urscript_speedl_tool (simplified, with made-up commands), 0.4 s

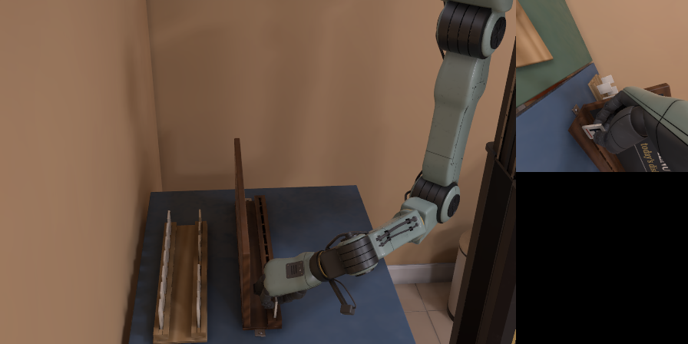R 41 994 1135, -16 86 49, -99 -13 -10, 4, tips 19 45 148, 31 68 150, 8 68 149, -14 52 67. Camera 1060, 0 50 86, 100 0 0

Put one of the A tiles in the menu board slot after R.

speedl(in_tool([-0.009, 0.000, -0.015, -0.01, 0.00, 0.01]), a=5)
rq_move(207)
set_thumb([0.000, -0.026, 0.000])
set_index([0.000, 0.026, 0.000])
set_middle([0.000, 0.029, 0.001])
set_ring([0.002, -0.008, 0.017])
